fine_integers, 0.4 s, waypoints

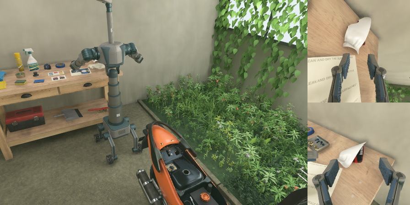R 689 -218 480, 77 55 -31, 58 -81 0, 80. L 666 -29 414, 79 -38 -49, 11 -70 71, 37. Base. Camera -1956 771 1332, 72 -48 -51, -54 -84 4
68894,-21768,48044,-21762,-6954,-15793,7989,66580,-2898,41380,21921,5601,10155,3667,0,0,0

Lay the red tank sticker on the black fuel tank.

68897,-21780,48062,-21757,-6955,-15798,7990,67413,-4046,40616,20314,9385,8041,3265,1,2,-1
